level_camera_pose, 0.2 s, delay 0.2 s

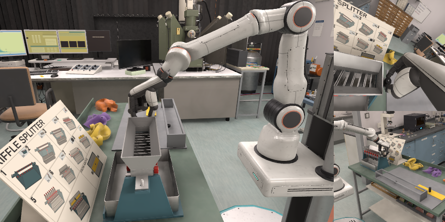R -96 338 789, -3 100 -8, -96 0 29, 7, tips 16 47 176, 25 87 179, 9 64 89, -14 61 80, -31 59 72. Base. Camera 509, 0 35 94, 100 -1 0
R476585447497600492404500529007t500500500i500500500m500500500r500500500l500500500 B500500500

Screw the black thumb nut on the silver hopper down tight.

R476585447497600492406500534000t516527491i502472489m500499501l501499501
